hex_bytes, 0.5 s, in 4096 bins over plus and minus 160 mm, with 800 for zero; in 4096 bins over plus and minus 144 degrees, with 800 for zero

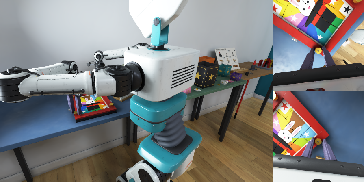R -245 460 994, 0 100 0, 38 0 92, 33. L -328 460 706, 0 100 0, 95 0 -31, 33. Base. Camera 1323, 1 42 91, 100 -3 0

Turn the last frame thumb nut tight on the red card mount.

8047F97FF7FD803520BD78057F67FD7FF7FF4A8BD8800800800
